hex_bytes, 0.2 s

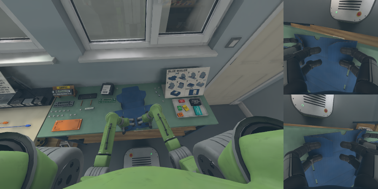R 5 843 262, -39 92 -8, -90 -39 -19, 44, tips 18 -30 131, 18 30 130, -18 30 131, -18 -30 131. L -100 845 242, 39 92 8, -90 40 -18, 44, tips 18 29 131, 18 -30 131, -18 -30 131, -18 30 131. Base. Camera 864, 0 83 56, 100 0 0

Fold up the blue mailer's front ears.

8027FD82A7F68007FEA5280080080080080080080080080080080080080D80282E80D8057FEA378008077F0800800800800800800800800800800800800
